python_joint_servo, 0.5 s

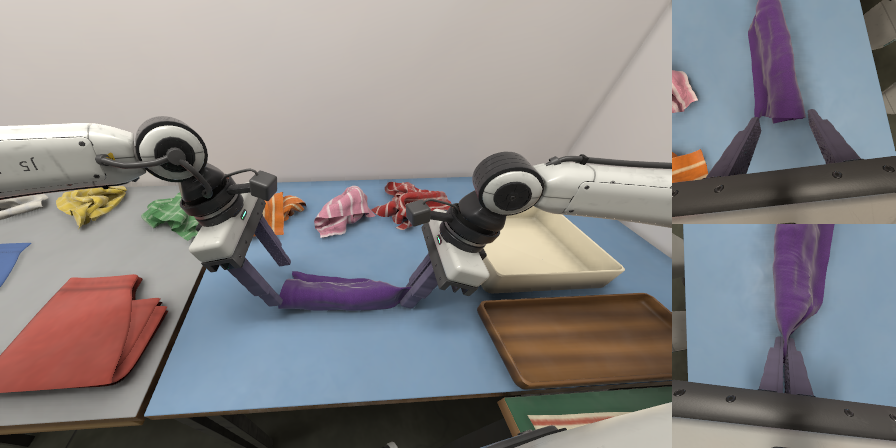R joints 96 71 -98 130 95 -73 -12, 353 -217 18, 5 25 -97, 94 -34 -4, 4. L joints 107 26 -105 100 -66 66 -40, 427 11 63, -6 -29 -95, -95 30 -3, 72. Torso joints 211. Base. Head -15 42. Camera 151 -22 427, 72 -19 -67, -26 -97 0
right.servo_j([1.668, 1.247, -1.706, 2.275, 1.659, -1.272, -0.210])
right.gripper.move(0.004)
left.servo_j([1.866, 0.454, -1.827, 1.742, -1.159, 1.154, -0.695])
left.gripper.move(0.072)
torso.move(0.211)
base.move(0.000, 0.000, 0.000)
head.move(-0.263, 0.732)

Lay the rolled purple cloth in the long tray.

right.gripper.move(0.003)
left.servo_j([1.796, 0.491, -1.841, 1.787, -1.197, 1.055, -0.680])
head.move(-0.264, 0.732)
